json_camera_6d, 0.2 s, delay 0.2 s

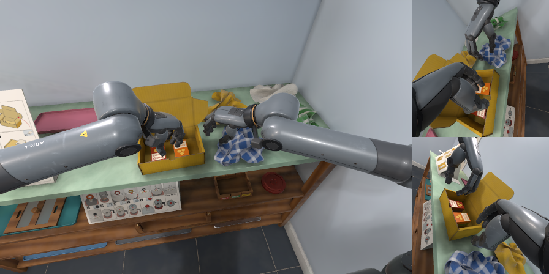R 32 -5 615, -27 54 80, -81 -58 12, 32, tips 17 22 124, 26 71 125, 6 70 124, -15 71 121. L -105 28 559, -7 70 71, -61 53 -58, 32, tips 16 -23 124, 26 -71 125, 6 -70 125, -15 -71 120. Base. Camera 1396, 0 -68 -73
{"right": {"position": [0.032, -0.005, 0.615], "rotation": [-0.525, 0.615, -0.588, -0.807, -0.579, 0.115], "gripper": 0.032, "thumb": [0.017, 0.022, 0.124], "index": [0.026, 0.071, 0.125], "middle": [0.006, 0.070, 0.124], "ring": [-0.015, 0.071, 0.121]}, "left": {"position": [-0.105, 0.028, 0.559], "rotation": [0.787, 0.478, -0.389, -0.612, 0.533, -0.584], "gripper": 0.032, "thumb": [0.016, -0.023, 0.124], "index": [0.026, -0.071, 0.125], "middle": [0.006, -0.070, 0.125], "ring": [-0.015, -0.071, 0.120]}, "base": [0.000, 0.000, 0.000]}

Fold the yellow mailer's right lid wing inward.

{"right": {"position": [0.032, -0.005, 0.615], "rotation": [-0.525, 0.615, -0.588, -0.807, -0.579, 0.115], "gripper": 0.032, "thumb": [0.017, 0.022, 0.124], "index": [0.026, 0.071, 0.125], "middle": [0.006, 0.071, 0.125], "ring": [-0.015, 0.071, 0.121]}, "left": {"position": [-0.145, -0.004, 0.559], "rotation": [0.956, 0.222, -0.191, -0.293, 0.711, -0.639], "gripper": 0.032, "thumb": [0.016, -0.023, 0.124], "index": [0.026, -0.070, 0.125], "middle": [0.006, -0.071, 0.125], "ring": [-0.015, -0.071, 0.120]}, "base": [0.000, 0.000, 0.000]}
